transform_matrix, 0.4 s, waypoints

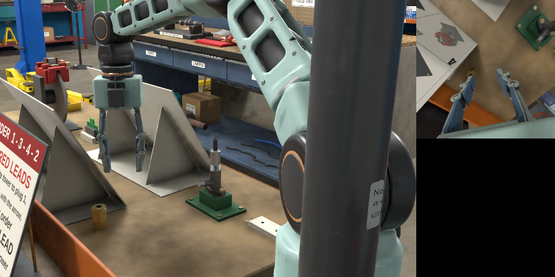R 652 -46 147, -5 2 -100, -54 -84 1, 56. Base. Camera -282 386 535, 78 -54 -32, -57 -82 0
matrix: 0.842 -0.537 -0.054 0.652 -0.537 -0.843 0.023 -0.046 -0.058 0.009 -0.998 0.147; gripper: 0.056
base: 0.000 0.000 0.000

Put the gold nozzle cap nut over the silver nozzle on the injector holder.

matrix: 0.984 -0.177 -0.003 0.668 -0.177 -0.984 -0.007 0.010 -0.002 0.008 -1.000 0.079
